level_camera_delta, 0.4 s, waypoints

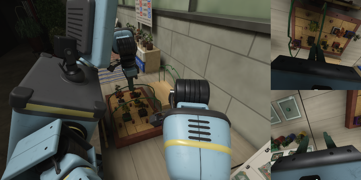R 114 409 267, 0 100 0, -29 0 96, 51. L -51 379 583, 1 100 0, -29 1 96, 4. Base. Camera 601, -4 56 83, 100 8 0

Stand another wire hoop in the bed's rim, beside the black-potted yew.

L500510500500500500496 B500500500
